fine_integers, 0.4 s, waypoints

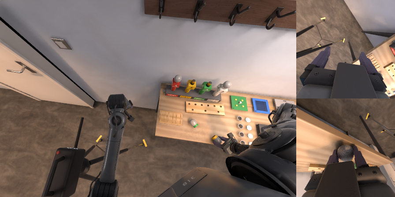R -21 -474 25, 43 5 -90, -10 99 0, 48. L 462 -12 241, 12 0 -99, 0 -100 0, 94. Base. Camera 207 -30 967, 31 -19 -93, -53 -85 0
-2100,-47438,2501,-1406,26858,336,4850,46179,-1154,24076,31349,-19,1901,9400,0,0,0

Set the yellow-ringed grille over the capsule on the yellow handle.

-1896,-47480,4503,-1189,26955,220,4234,46165,-1164,24076,31350,-19,1901,9400,-10,-21,-2
